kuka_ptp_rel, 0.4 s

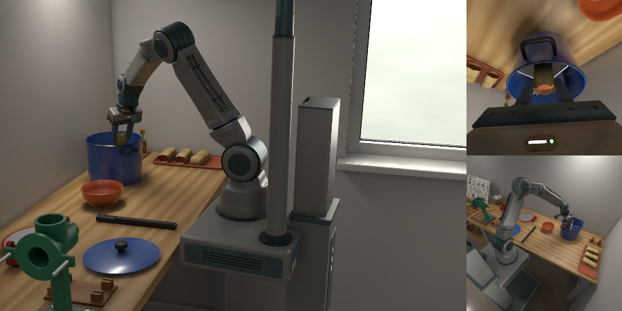R joints -3 30 -35 101 24 31 -8, 600 -249 1028, 34 -24 -91, 57 82 0, 44. Torso joints 537. Base. Camera -390 1454 1590, 30 -90 -31, -95 -32 1

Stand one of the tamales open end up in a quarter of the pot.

PTP_REL {A1 2.72, A2 2.70, A3 3.54, A4 1.84, A5 2.58, A6 -4.90, A7 -2.34}
GRIP(34.4)
